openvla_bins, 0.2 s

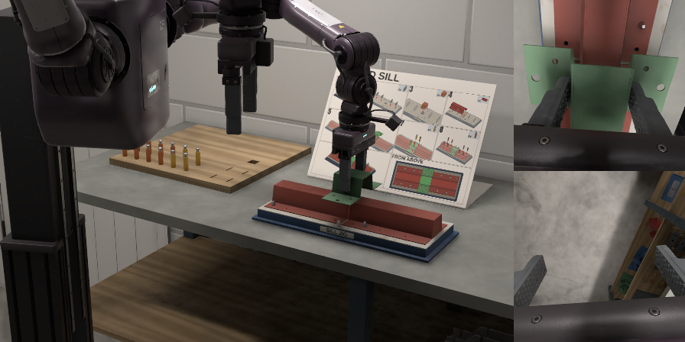R -22 -84 1269, 0 94 34, 18 -33 93, 110. L 206 21 1842, 0 94 34, -55 28 -79, 57. Base. Camera 746, -1 -94 -33

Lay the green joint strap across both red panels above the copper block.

128 128 128 128 128 128 255 131 143 130 128 128 128 110 128 128 128
